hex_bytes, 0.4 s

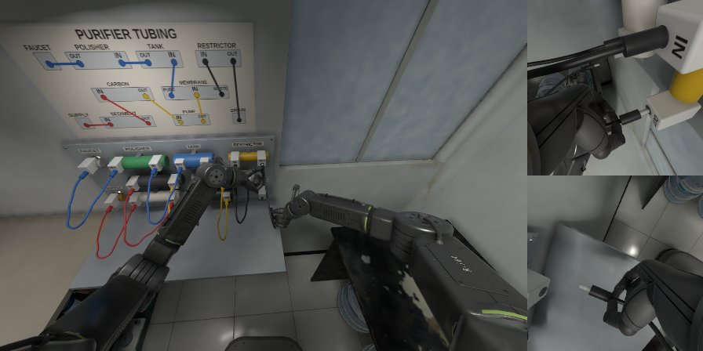R 28 634 417, -89 39 24, 39 92 -6, 0, tips 15 30 91, 16 44 92, 6 37 53, -8 36 47, -18 35 43. L 7 424 460, 84 -10 53, -15 -99 5, 0, tips 15 -33 90, 16 -47 92, 6 -38 53, -8 -36 47, -18 -35 43. Base. Head 0 44. Camera 746, 0 69 72, 100 0 0

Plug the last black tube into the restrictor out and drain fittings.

800800800800800800FFF80080080080080080080080080080080080080080080082580680D800800800FFF800800800800800800800800800800800800800800800800800800800800
